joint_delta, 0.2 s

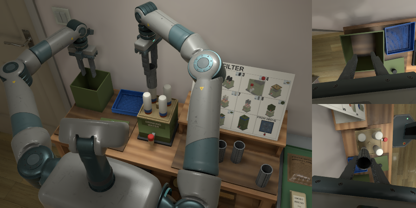R joints 117 -5 -101 56 -60 94 -18, 651 107 355, 0 0 -100, -98 21 0, 45. L joints 99 51 -94 71 -86 94 -156, 696 468 198, 0 0 -100, 6 -100 0, 46. Torso joints 747. Base. Camera -257 -295 1175, 64 27 -72, 35 -94 -4

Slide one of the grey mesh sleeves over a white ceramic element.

R468514486552479454527497 B500500500
